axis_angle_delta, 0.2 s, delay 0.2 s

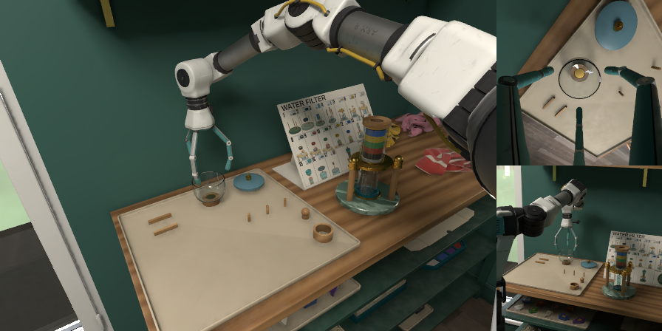R 573 -612 122, 0 0 -100, -85 52 0, 116, tips 0 -65 199, 56 32 200, -55 32 200. Base. Camera 225 164 575, 23 -85 -47, -97 -23 -6

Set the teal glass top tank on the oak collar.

position: -0.2 0.0 -1.3; rotation: -0.09 -0.95 -0.29 0.1; gripper: 11.6; thumb: 0.0 0.0 0.0; index: 0.0 0.0 0.0; middle: 0.0 0.0 0.0
base: 0.0 0.0 0.0
